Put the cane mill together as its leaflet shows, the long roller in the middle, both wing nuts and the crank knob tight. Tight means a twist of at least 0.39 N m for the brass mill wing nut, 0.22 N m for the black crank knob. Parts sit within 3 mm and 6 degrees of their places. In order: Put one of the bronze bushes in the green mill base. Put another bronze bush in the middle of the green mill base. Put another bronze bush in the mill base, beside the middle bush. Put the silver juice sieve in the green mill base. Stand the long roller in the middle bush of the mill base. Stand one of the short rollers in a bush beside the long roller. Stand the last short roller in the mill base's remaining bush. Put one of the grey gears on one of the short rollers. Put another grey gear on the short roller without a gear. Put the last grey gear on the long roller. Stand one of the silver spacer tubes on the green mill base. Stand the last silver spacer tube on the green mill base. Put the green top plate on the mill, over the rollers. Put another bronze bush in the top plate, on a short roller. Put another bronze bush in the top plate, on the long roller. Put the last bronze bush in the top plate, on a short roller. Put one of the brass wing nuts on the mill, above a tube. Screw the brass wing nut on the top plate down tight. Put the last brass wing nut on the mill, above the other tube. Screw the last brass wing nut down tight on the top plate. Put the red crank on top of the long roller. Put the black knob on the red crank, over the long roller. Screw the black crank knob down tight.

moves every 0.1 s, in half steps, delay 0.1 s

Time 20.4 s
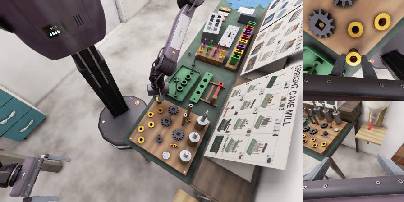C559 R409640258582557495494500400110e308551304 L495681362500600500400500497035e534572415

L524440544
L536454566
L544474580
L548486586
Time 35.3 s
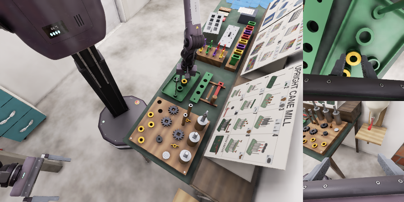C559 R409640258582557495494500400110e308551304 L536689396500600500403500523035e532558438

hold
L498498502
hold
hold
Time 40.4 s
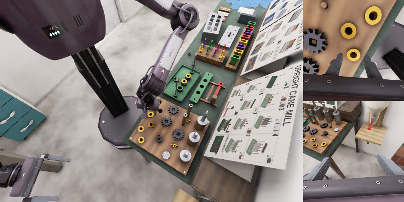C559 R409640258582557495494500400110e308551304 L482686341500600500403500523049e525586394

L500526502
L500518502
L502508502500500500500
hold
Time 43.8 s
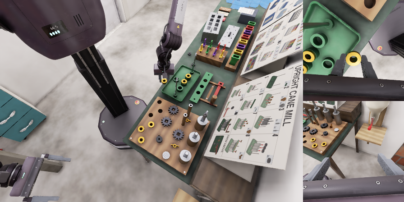C559 R409640258582557495494500400110e308551304 L509680396500600500400500503035e530553444

L582500530500474500500
L572500482500478500500
L552500440500486500500
L530504418
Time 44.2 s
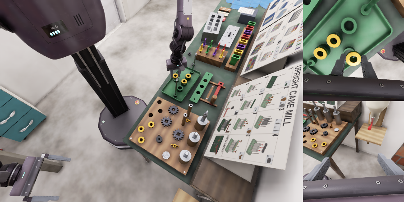C559 R409639258582557495494500400110e308551304 L526680398500600499401500485035e530552443

L512510430
L504516460
L500516486
hold
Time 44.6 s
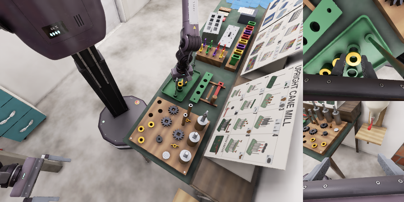C559 R409640258582557495494500400110e308551304 L529683385500600500401500484035e532559437

hold
hold
hold
hold
hold
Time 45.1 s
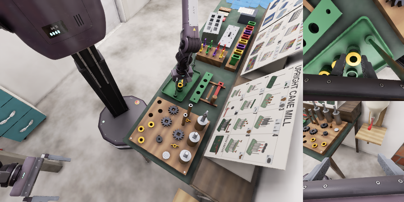C559 R409640258582557495494500400110e308551304 L528684385500600500401500484035e532559437

L498498500
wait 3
L500500500
L500502500e504502488
L500506500
L500506500
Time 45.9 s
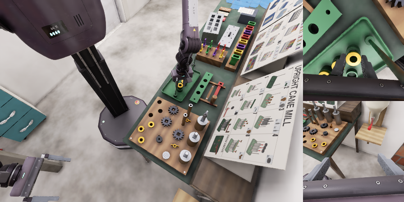C559 R409640258582557495494500400110e308551304 L529685385500600500401500484035e533559436

L498508502
L498508502
L498508502
L500508502
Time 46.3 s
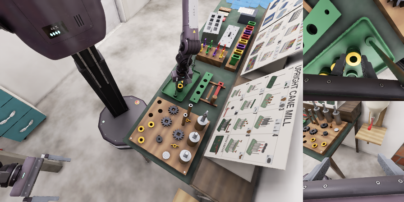C559 R409639258582557495494500400110e308551304 L529687385500600500401500484035e533561435

L500508502
L500508502
L498508500
L498508500
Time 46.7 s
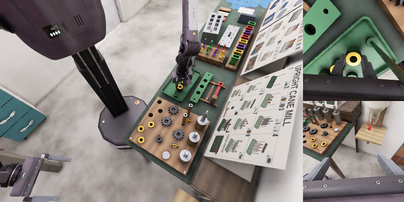C559 R409640258582557495494500400110e308551304 L529688385500600500401500484035e533562434

L500506502
L500498502
hold
hold
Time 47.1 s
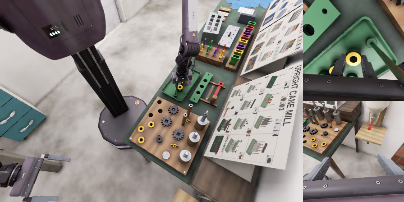C559 R409640258582557495494500400110e308551304 L529689385500600500401500484035e533562434

hold
hold
hold
L498500502500500500515
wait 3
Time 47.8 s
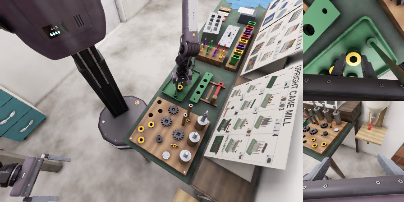C559 R409640258582557495494500400110e308551304 L529689385500600500401500484035e533562434

hold
L500498502
L500496502
L500484500
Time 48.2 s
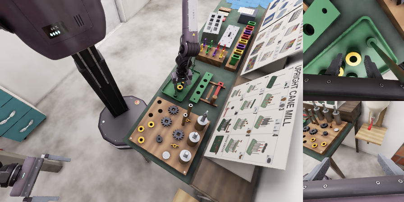C559 R409640258582557495494500400110e308551304 L529689385500600500401500484050e533562434

L500468500
L502450500
L506438502
L524442506502498500500
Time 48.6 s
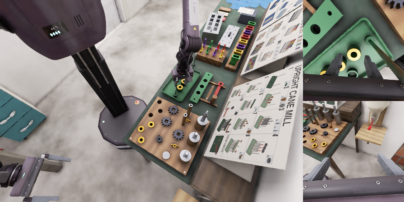C559 R409640258582557495494500400110e308551304 L529679385500600500401500484050e532556438

L548452510
L574472514500500500500
L590488512
L562492484500494500500
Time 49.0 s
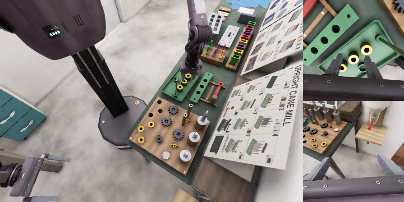C559 R409640258582557495494500400110e308551304 L544672387500600500401500483050e531552441

L518488448500488500500
L476486424500486500500
L448484416500484498500
L436484414500484498500
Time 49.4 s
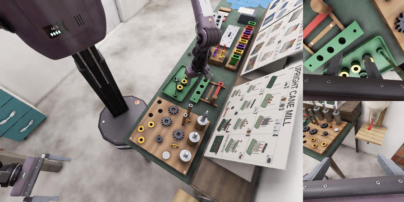C559 R409640258582557495494500400110e308551304 L542670372500600500404500473050e534558433

L436484414500484500500e512532436
L438484416500484500500e510530428
L438484416500484500500
L436486416500484500500
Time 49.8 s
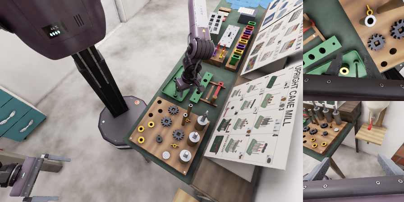C559 R409640258582557495494500400110e308551304 L528666353500600500408500461050e536564419

L438484414500482500500
L438484414500482500500
L438484416500484500500e488522406
L438484416500484500500e486504398
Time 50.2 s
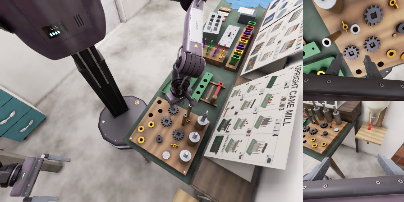C559 R409640258582557495494500400110e308551304 L515663334500600500414500449050e534571401

L438484416500484500500e482486392
L438484416500484500500e476476392
L442484414500484500500e466484398
L460488410500488500500e456496406
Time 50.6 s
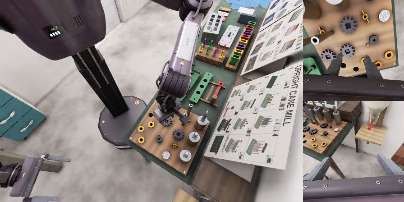C559 R409640258582557495494500400110e308551304 L501660314500600501421501439050e529568378

L478492402500492500500
L498494398
L512500402
L514534424
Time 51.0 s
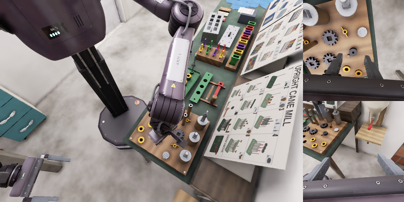C559 R409640258582557495494500400110e308551305 L500659292500600502423501436050e516567359

L510572452
L506592478
L504594496
L504574504
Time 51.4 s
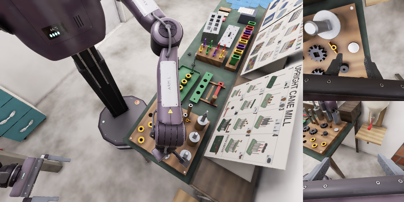C559 R409640258582557495494500400110e308551305 L501677284500600502423501436050e501575350

L502548504
L502524506
L500506506
hold
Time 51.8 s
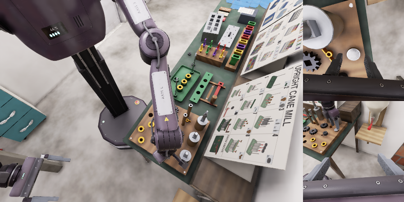C559 R409640258582557495494500400110e308551305 L501684284500600501423501436050e495578348

hold
L500498506
hold
L500498510
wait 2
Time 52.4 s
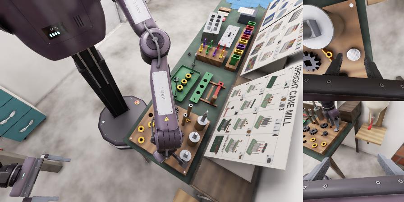C559 R409640258582557495494500400110e308551305 L501684285500600501423501436050e497578349

hold
L498500506
L498510504498500500500
L498524504
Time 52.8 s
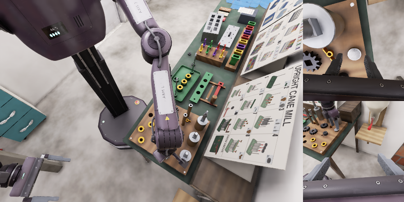C559 R409640258582557495494500400110e308551305 L501685285500600501423501436050e496579349

L498532506
L498524504
L500508504498502500500
hold
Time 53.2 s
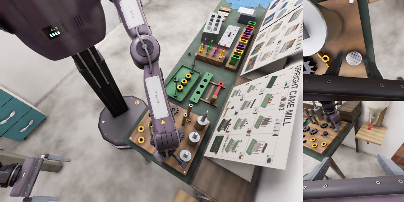C559 R409640258582557495494500400110e308551305 L501691284500600500423500437050e484582346

hold
L500496508
hold
hold
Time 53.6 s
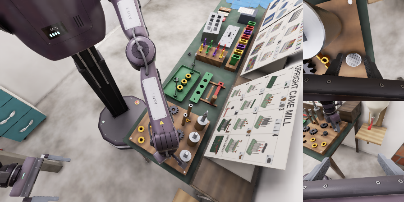C559 R409640258582557495494500400110e308551305 L501691284500600500422500437050e485582346

L498496506500500500475
hold
hold
hold
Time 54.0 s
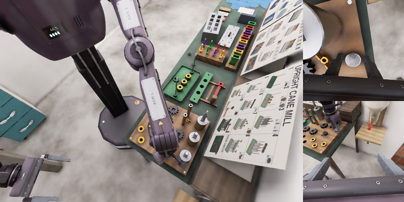C559 R409640258582557495494500400110e308551305 L501691284500600500422500437050e483582346

hold
hold
hold
hold
L498492510e518496504
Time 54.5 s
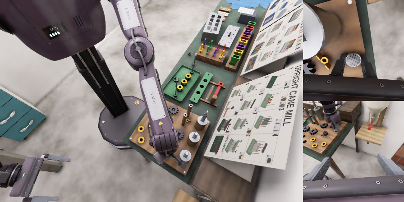C559 R409640258582557495494500400110e308551305 L501691284500600500422500437034e483582346

L498484510e546492512
L500470508
L500462506
L496454510
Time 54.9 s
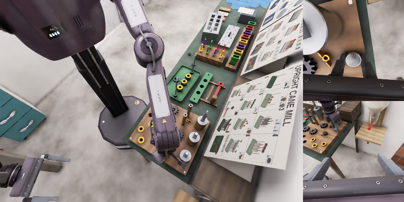C559 R409640258582557495494500400110e308551304 L501687284500600500422500437034e496579349

L488446520
L482450542
L474472572
L474488594
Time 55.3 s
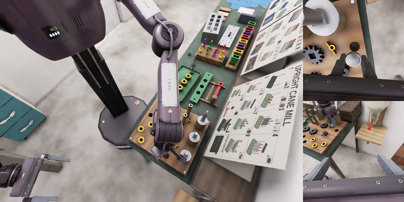C559 R409640258582557495494500400110e308551305 L498677290501600499423500437034e512577360

L484494604
L494496608
L498498608
L500498608
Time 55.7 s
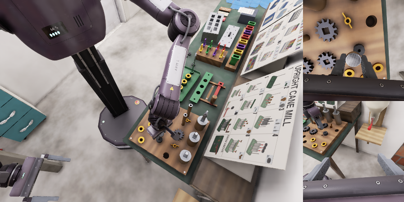C559 R409640258582557495494500400110e308551304 L495676313500600499422500437034e525578378

L504498608
L506496608
L506496606
L506496606
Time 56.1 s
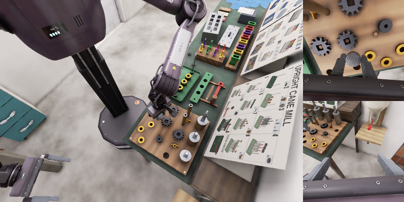C559 R409640258582557495494500400110e308551304 L496675336500600499422500437034e532576398

L504498608
L504498608500498500500e514466584
L506498608
L506496606
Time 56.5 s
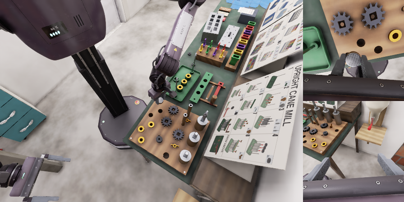C559 R409640258582557495494500400110e308551304 L497675360500600499423500436034e535569418

L506496608
L510496606
L516498606
L526498602
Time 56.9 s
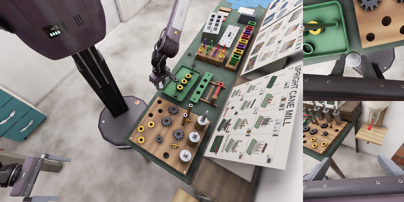C559 R409640258582557495494500400110e308551304 L499674383500600500423500436034e532558437

L540496596
L560498578
L580504554
L586518530
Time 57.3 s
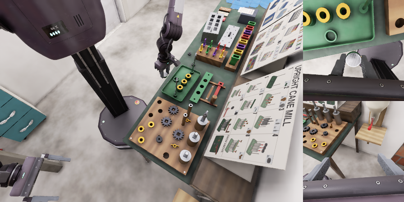C559 R409639258582557495494500400110e308552304 L510674402500600499423500436034e527546449

L574544516
L550558508
L520548506
L502528504
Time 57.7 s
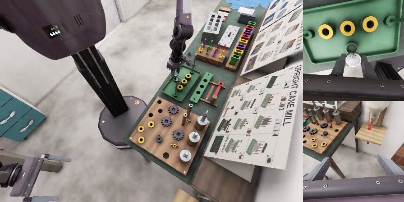C559 R409640258582557495494500400110e308552304 L524684405500600499423500436034e529551445

L498510502
hold
hold
hold
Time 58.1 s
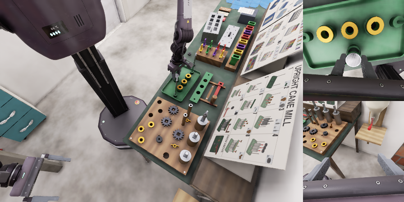C559 R409640258582557495494500400110e308551304 L524686405500600500423500436034e530552445

hold
L498500500
L498500498
L498500496
hold
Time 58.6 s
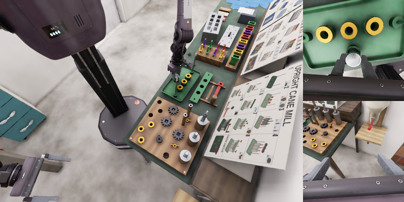C559 R409640258582557495494500400110e308552304 L524686405500600500423500436034e530552444

hold
hold
L502500502
L506502500
L506504498498502498500
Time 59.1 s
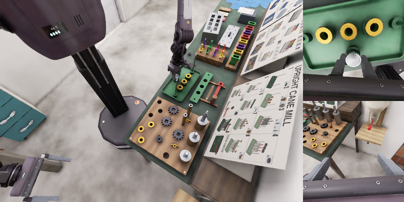C559 R409640258582557495494500400110e308552304 L525687404500600499423500436034e530552444

L502508500
L498510504
L498510502
L500508500
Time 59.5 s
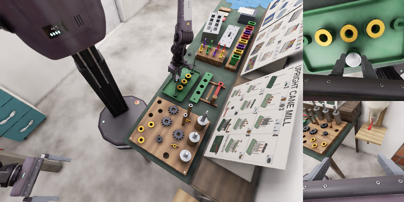C559 R409640258582557495494500400110e308552304 L525689404501600499422500437034e530554443

L500508500
L500510502
L498510502
L498506500
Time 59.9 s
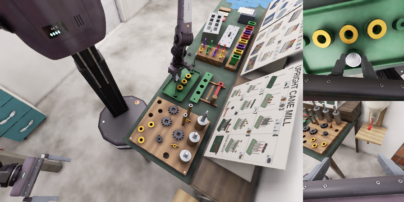C559 R409640258582557495494500400110e308552304 L525691404501600499422500437034e530555442

hold
hold
L500500502
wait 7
L500500502500500500515
hold
hold
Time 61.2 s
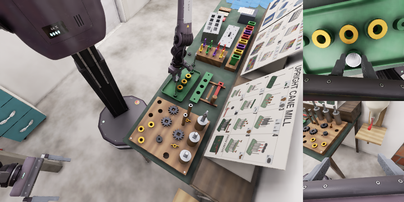C559 R409640258582557495494500400110e308552304 L525691404501600499422500437034e530555442

hold
L498498500
hold
L498496500
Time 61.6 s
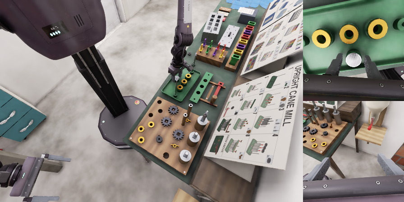C559 R409640258582557495494500400110e308552304 L525691404501600499422500437049e530555442

L498484500
L500466500
L502446498
L504432490
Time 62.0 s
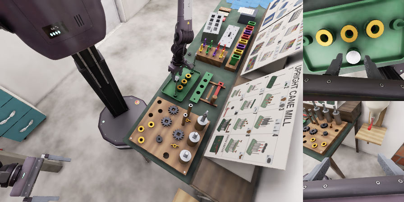C559 R409640258582557495494500400110e308551304 L525684404501600499422500437049e529550445

L512422472500504500500
L522420450500506500500
L530428434502508502500
L536438424502510502500
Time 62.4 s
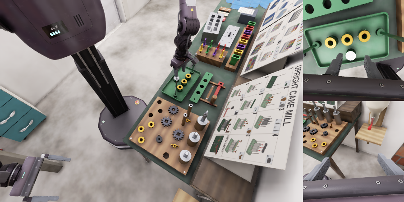C559 R409640258582557495494500400110e308552304 L530667394501600499420500440049e528545448

L538442418500510500500
L536442418500510500500
L536442420502510500500
L536442420502510500500
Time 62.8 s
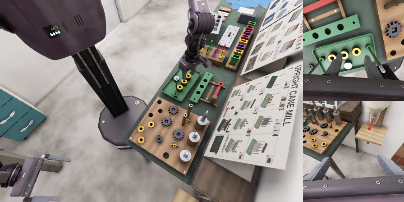C559 R409640258582557495494500400110e308551304 L538655376500600499415500447049e531550441

L536442420500510500500
L536442420500510500500
L536442420500510500500e522514424
L534444418500510500500e520504420
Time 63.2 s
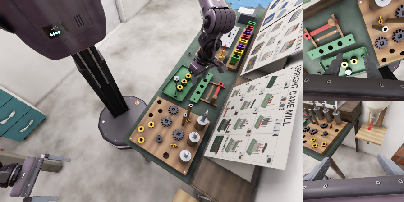C559 R409640258582557495494500400110e308551304 L547642358500600500412500453049e536555428

L526450412500510500500e518492410
L512462408502508500500e514478400
L500472400e508468390
L488488400500502500500e498468396
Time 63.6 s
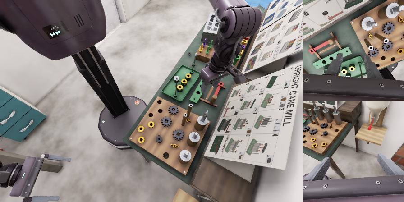C559 R409640258582557495494500400110e308551304 L550633337500600500409500458049e539550407

L482508408e490470400
L482524424e486478410
L488532458e486490442
L496530488e494502472
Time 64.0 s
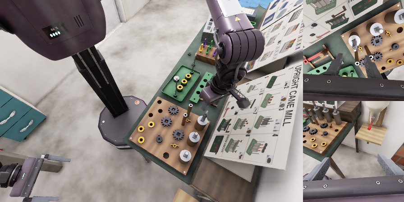C559 R409640258582557495494500400110e308552305 L547638320499600501409500459049e537546389

L500518502
L500506506
hold
hold
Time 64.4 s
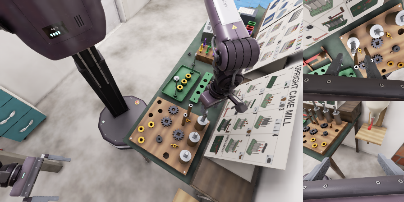C559 R409639258582557495494500400110e308551305 L547640320499600500409500459049e537546389

L498514500500500498480
L500532500
L500552502
L500568502
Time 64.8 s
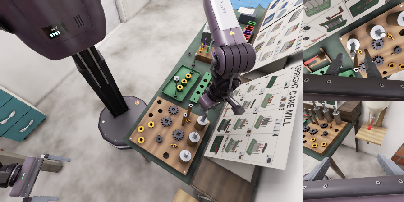C559 R409640258582557495494500400110e308551305 L547647320500600500409500459049e536549387

L500574504
L500566502
L500548504
L498530502498502498500
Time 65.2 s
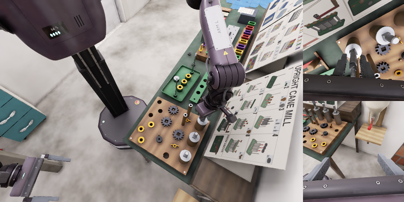C559 R409640258582557495494500400110e308551305 L547661320500600501409500459029e534556384

L500514502
hold
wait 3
L500498504
hold
